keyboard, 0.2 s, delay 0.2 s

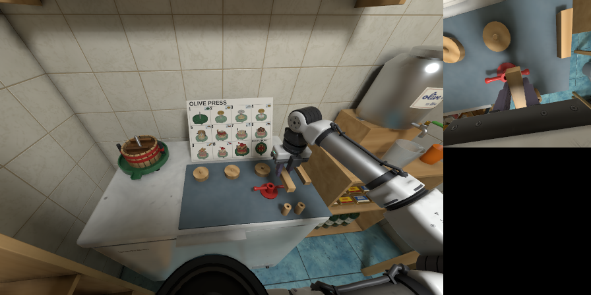R 229 433 358, 0 100 -1, 100 0 9, 25. Base. Head -8 41. Camera 552, 0 65 76, 100 0 0

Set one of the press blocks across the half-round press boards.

> a49 r4 w16 x25
